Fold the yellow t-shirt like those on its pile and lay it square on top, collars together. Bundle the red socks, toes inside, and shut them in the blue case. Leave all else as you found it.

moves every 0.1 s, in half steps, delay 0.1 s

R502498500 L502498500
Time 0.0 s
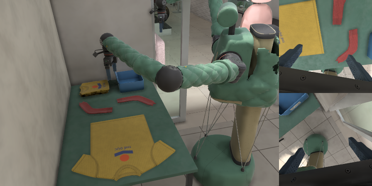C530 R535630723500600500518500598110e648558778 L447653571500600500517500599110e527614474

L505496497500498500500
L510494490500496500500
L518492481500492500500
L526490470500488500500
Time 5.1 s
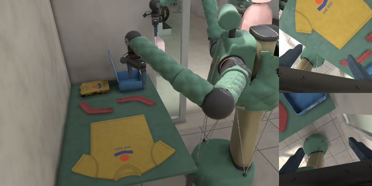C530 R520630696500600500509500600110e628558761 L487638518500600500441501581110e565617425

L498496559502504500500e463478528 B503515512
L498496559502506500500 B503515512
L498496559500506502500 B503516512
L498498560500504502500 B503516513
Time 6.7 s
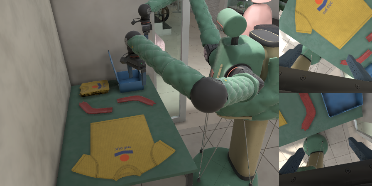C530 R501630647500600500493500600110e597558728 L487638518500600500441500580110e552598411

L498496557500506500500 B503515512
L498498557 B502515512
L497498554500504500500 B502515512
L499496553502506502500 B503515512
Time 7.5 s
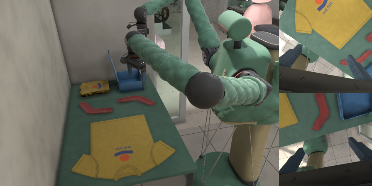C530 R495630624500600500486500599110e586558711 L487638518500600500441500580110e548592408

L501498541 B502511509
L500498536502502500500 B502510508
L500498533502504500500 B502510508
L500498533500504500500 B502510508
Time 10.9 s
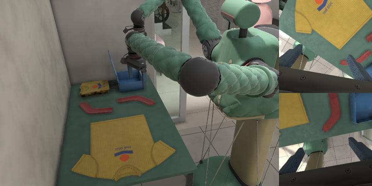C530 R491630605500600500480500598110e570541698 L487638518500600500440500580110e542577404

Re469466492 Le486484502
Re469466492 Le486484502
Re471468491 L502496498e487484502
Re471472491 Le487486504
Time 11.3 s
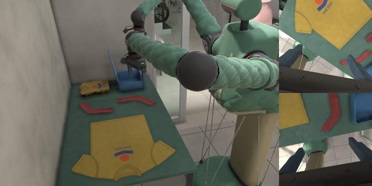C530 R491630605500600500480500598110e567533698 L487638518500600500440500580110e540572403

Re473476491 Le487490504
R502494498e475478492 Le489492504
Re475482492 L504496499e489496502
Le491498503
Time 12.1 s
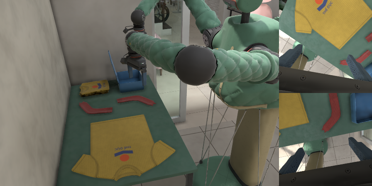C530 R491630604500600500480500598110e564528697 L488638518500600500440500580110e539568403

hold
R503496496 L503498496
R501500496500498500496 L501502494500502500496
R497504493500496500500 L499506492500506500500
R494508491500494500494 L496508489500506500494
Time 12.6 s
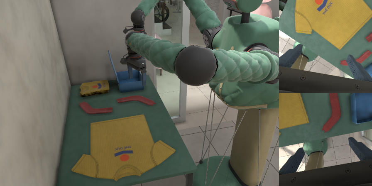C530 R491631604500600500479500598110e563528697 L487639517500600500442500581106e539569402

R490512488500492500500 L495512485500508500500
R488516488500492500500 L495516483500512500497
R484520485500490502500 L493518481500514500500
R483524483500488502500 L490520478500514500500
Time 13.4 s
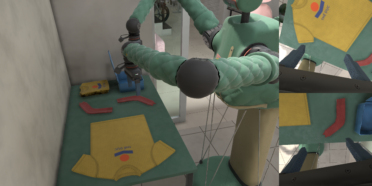C530 R481644597500600500459500591097e548530689 L481651507500600500464500593097e540577397

R474538475500480502500 L484536467500524500500
R472540475500480502496e433534474 L482536464500528500496
R470540474500480500500e431540476 L482536464502528500500
R468544474500476500500e430538469 L482540464500530500500
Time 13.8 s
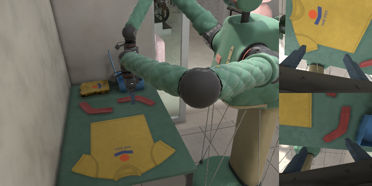C530 R475652592500600500447500585093e536535685 L477658501500600500481500598093e542584393

R466546472500474502500e428556479 L480542462500532500500
R469546470500476502495e430562482 L481542460500532502495
R466546472500476500500 L481542460500532502500
R465546469500474500500 L481544460500534500500
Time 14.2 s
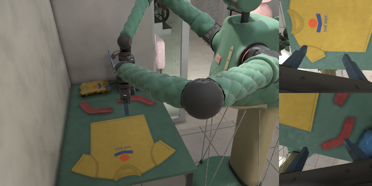C530 R467663586500600500431500573088e523545680 L472669492500600500506500600088e543590390

R465548469500472502500 L479546458500536500500
R465550469498472502496 L477546455500536500496e499532496
R465550469498474500500 L479546460500536502500e501528494
R463552469500472500500 L479546460500538502500e499534496
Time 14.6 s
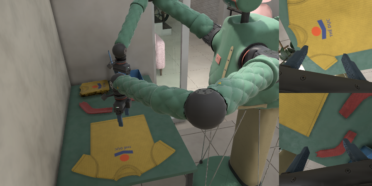C530 R459675579501600500418501557084e512552672 L467680483500600500534500594084e545596387

R463550469500472502500 L479546460500536500500e499534496
R465548469500474502496 L477544457500536500496
R464548471500474502500 L479544460500536500500
R464548471500474502500 L479544460500534502500
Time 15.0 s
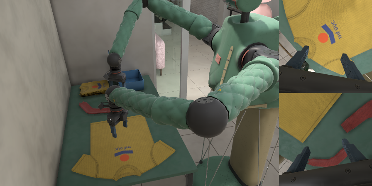C530 R450687572500600500407500538080e503559663 L461691474501600500559499581080e546603385

R466546472500474500500 L480542462500532502500
R466546472500474500495 L480542462500534500495
R466544474500476502500 L480540464500532500500e488524510
R470542474500478502500 L482540464500530502500
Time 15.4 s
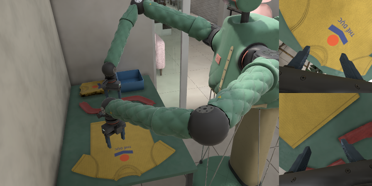C530 R441698566500600500402500519075e495568654 L456701465500600501578499563075e547608384

R480528484500484502500e472532463 L482536466500528502500
R491508492e482516475 L485532469500524500500
Re489512484 L491518482500514500500
R504498503500500500497 L499506494498504500497
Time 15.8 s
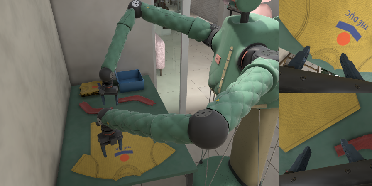C530 R438703564500600500401500512075e492570651 L453708459500600501587499549075e547611384

R502496502500500500497 L502496500498500502497
L502496502500500502497
hold
L502498500
hold
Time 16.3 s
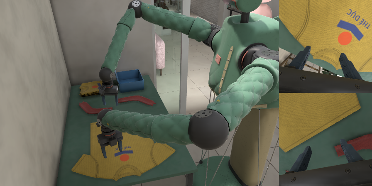C530 R438703564500600500401500512072e492570650 L452708459500600500588500548072e547611384

R504496501
hold
hold
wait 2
R504494503 L502498498
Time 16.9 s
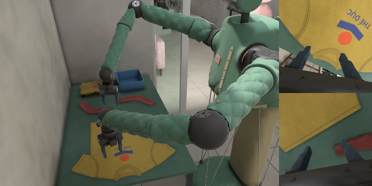C530 R439703564500600500401500512072e492570650 L453708459500600500588500548072e547611384

hold
hold
hold
hold
R501494504
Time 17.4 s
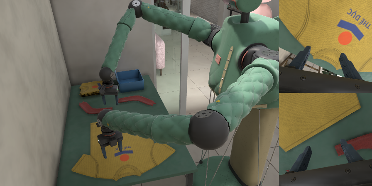C530 R439702564500600500401500512072e493570651 L453708459500600500587500548072e547611384

R502488513
R504482521498502500500
R505478529498504500500
R506472538500504502500
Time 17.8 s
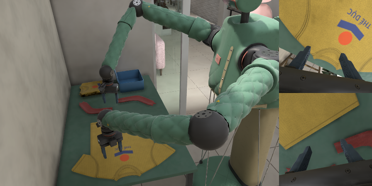C530 R439699569500600500401500513072e495569655 L453708459500600500588500548072e547611384

R507466544500504502500e516490525
R509462550500504500500e519488530
R513458555500504500500e525488541
R518454560498506500500e530490548
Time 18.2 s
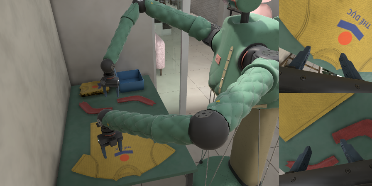C530 R441691579499600499401499516072e502563665 L453708459500600500588500548072e547611384

R521454563496506499500e536490551
R525452565496506499500
R530450562496506499500
R536450563496506499500
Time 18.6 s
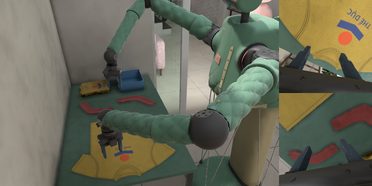C530 R446681593499600496402500521072e514560681 L453708459500600500587500548072e547611384

R540454560494506499500e552498560
R545454557492506499500e556500561
R550458549492504499500e555508558
R557460545490504498500e558516561
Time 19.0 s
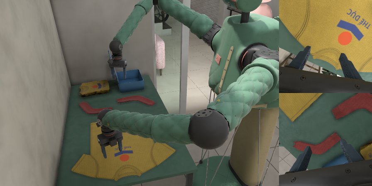C530 R455672606499599490403502525072e530560698 L453708459500600500587500548072e547611384

R559464537488504498500e559522559
R560466531488502498500e557526555
R561470525488500500500e558532553
R564472517486500500500e556538548 L502498498
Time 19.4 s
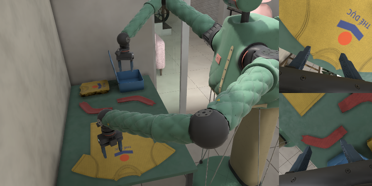C530 R468665613499598480404505526072e547566713 L453708459500600500587500548072e547611384

R565476509486498498500e551542544
R561478501486498498500e544542538
R560480494486496500500e539546533
R559480490484494499500e536550529
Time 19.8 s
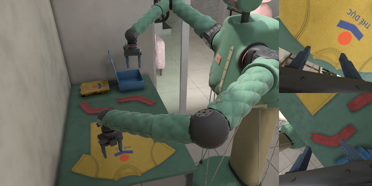C530 R481661614500595469403508524072e561579725 L453708459500600500587500548072e547611384

R559482486484494499500e531548522
R556484483486494500500e529544521
R550484480486494500500e522540516
R549486478488494500500e514538511
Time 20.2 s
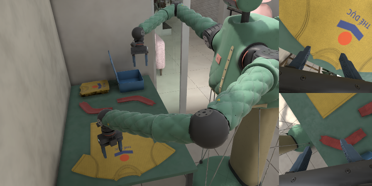C530 R492658610502591458402511518072e570593731 L453708459500600500587500548072e547611384

R547486478487492502500e516536511
R542486479487492502500
R538486480490494500500
R535490484492494501500
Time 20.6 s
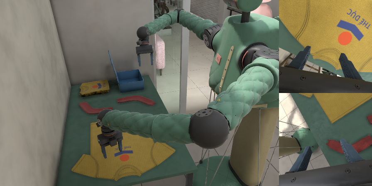C530 R501656606504587451401511512072e575607734 L453708459500600500587500548072e547612384

R531490485492494501500
R525490486494496501500
R520492489496496501500
R516494493
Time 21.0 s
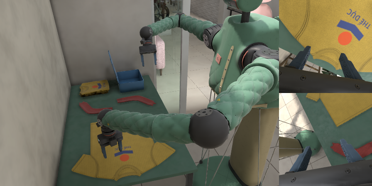C530 R506654603505585447401510508072e577615734 L453708459500600500587500548072e547611384

R511496496498498500500
R506496499
hold
hold
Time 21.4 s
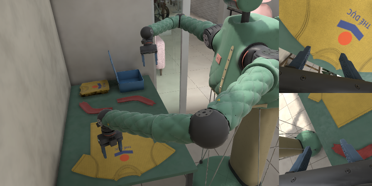C530 R506654602505584446401511507072e577615734 L453708459500600500587500548072e547612384

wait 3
R502498502500502500500
R499500504
R497502506
R497502506498502500500
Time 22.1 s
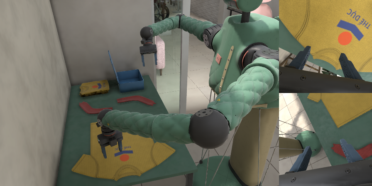C530 R505655603505584446401511508072e577616734 L453708459500600500587500548072e547611384

R495504507
R492506509498502500500e496488499
R491506506498504500500e494492499 Le491510506
R488508508498504500500e494494499
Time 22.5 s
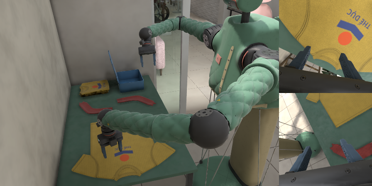C530 R503657604504583444401512510072e578622734 L453708459500600500587500548072e547612384

R486508510498504500500e492492497
R488512510496504499500e496494497
R488516510496504499500e498504500
R486516510498504498500e494508501
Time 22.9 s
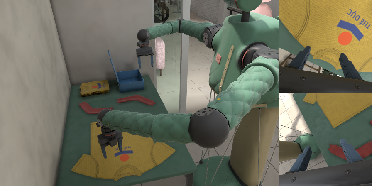C530 R498660606503582442402513513072e578627734 L453708459500600500588500548072e547611384

R482516509498504498500e488504498
R480518509496504499500
R483522507496504499500e491520494
R481524505496504499500e485516493
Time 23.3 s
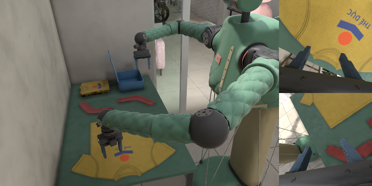C530 R492665607503580440402515515072e577628733 L453708459500600500587500548072e547611384

R477524502496504499500e480534488
R476526500496504497500e478566484
R475528494496502497500e471576479
R473530491496502497500e470576476
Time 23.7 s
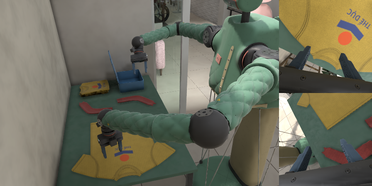C530 R487671606503578438403517517072e573633732 L453708459500600500587500548072e547611384

R474530487e468568476
R476532484498500498500e466560476
R475534479e464562473
R474534477498498498500e460558471
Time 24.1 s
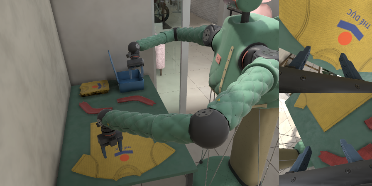C530 R480680602505577436403519516072e567643728 L453708459500600500587500548072e547611384

R472536473e455554468
R473534471498498498500e453550465
R474534465500496498500e450546463
R474534461500496498500e446542460
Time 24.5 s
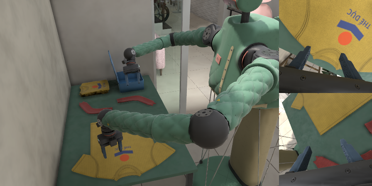C530 R474688597508576436403522514072e559651722 L453708459500600500587500548072e547611384

R473536459502496498500e444538460
R473534457504494499500e441534457
R475530455504494501500e441528455
R476532453504492501500e441524455
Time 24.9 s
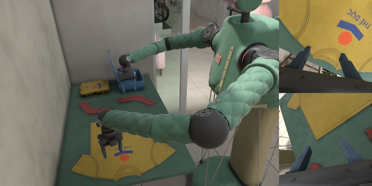C530 R467696587512577438403523510072e548657714 L452708459500600500588500548072e547611384

R476530451504492501500e437518452
R476528451506492501500e436514450
R478526451508492501500e438510450
R476524451508492501500e434506446
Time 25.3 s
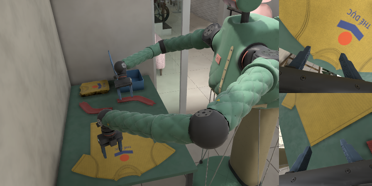C530 R462703576516580442403522504072e535659705 L453708459500600500587500548072e547611384

R476522453510492502500e436502446
R479522456511490504500e436494446
R479520456511490504500e436490446
R477516459511492504500e440488447
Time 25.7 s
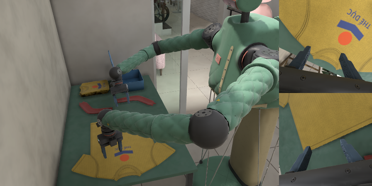C530 R456709566518584450402520499072e523656695 L453708459500600500588500548072e547611384

R476516461511490506500e442484447
R478514466511490506500e444480448
R477512468513492506500e445476446
R475508471515492507500e447474446
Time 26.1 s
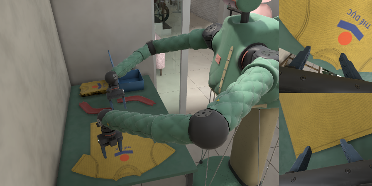C530 R450713559518589459402517494072e512651686 L453708459500600500588500548072e547611384

R474506475515492507500e449472446
R475506479513492506500e454472449
R474502483513492506500e456470450
R474500487515494509500e458468450
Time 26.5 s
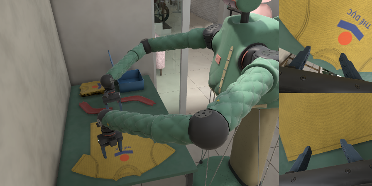C530 R444715554516594470402513489072e503643677 L453708459500600500588500548072e547611384

R475498490515494509500e462468453
R475496492513494506500e466472453
R473496493513494506500e468472454
R472496497513496508500e469468456
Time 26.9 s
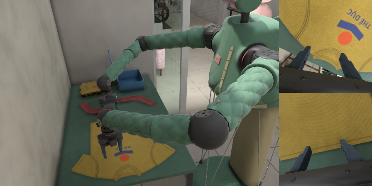C530 R438715552512597480401509485072e496635669 L453708459500600500588500548072e547611384

R474492497513496508500e471470456
R475490502511496508500e475476459
R478490500511496508500e477478459
R479490502511496506500e478478462
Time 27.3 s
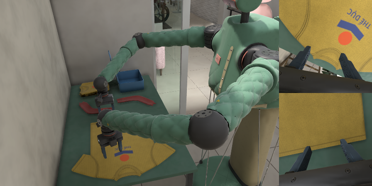C530 R432714552507599489402505483072e492627664 L453708459500600500588500548072e547611384

R479488504509498506500e480478464
R481490505509498506500e485482471
R483488503507498505500e484486467
R485490503507498505500e487490471
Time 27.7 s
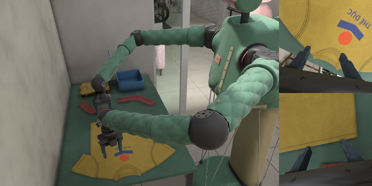C530 R427712553502600496402502481072e489621659 L453708459500600500588500548072e547611384

R489490504505498505500e487492471
R491494505504498503500e488498474
R493492503504500503500e491500480
R498496502e491504480
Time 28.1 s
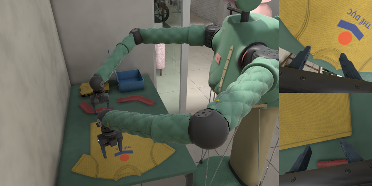C530 R425712553500600500402500481072e488618657 L453709459500600500588500548072e547611384

hold
hold
R504498503
hold
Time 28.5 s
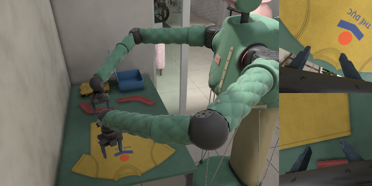C530 R424711553500600500402500481072e488618657 L453708459500600500588500548072e547611384

hold
R502500500 L500500498500502500500
R502502500500500500497 L499504496500504500497
R502506500 L497508493500506500500
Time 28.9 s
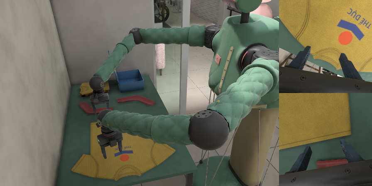C530 R424712553500600500402500481072e488618657 L452709458500600500588500547069e547612384

R502510500 L496512489500508500500
R502514500 L494518487500510500500
R502516500500500500497 L493520484500512500497
R502518500 L491522482500514500500
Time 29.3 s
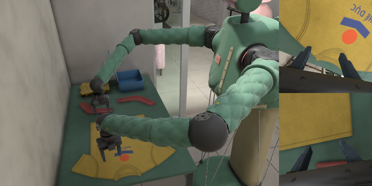C530 R424715553500600500402500481066e488620657 L451713455500600500592500540066e547614384

R502520502 L491524482500514500500
R502520502 L491526482500514500500
R502520502500498500497 L489524482500514500497
R502518500 L489522482500514502500
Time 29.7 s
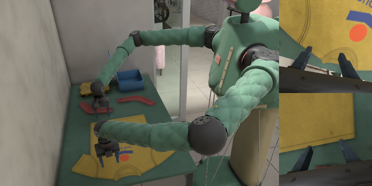C530 R424720554501600500402500480063e488623656 L448719451501600500595499530063e546618384

R502518500 L493522484500514502500
R502514500e492512478 L494520487498512500500e485516518
R502510500500500502497 L494514489498508500497e480514519
R502506500 L495506493500506500500e485514516
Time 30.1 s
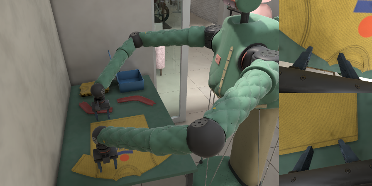C530 R424724554500600500402500480060e488624655 L446724448500600500598500521060e546620385

R502504502 L499504496500504500500
R500498500
hold
hold
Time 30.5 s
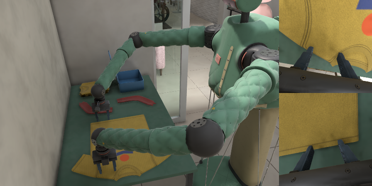C530 R424725554500600500402500480060e488624655 L445725447501600500598499519060e545620386

hold
R502498500 L502498500
R502502500 L502500500
R504504501 L502504500
R502504500 L502504500
R502502502 L502504500
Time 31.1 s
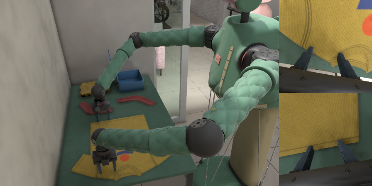C530 R424726554500600500402500480060e488625655 L445726447501600500598499520060e545621386

R502502502 L502502500
R502504500 L504502501
R502504500 L504502501
R502502500 L502504500
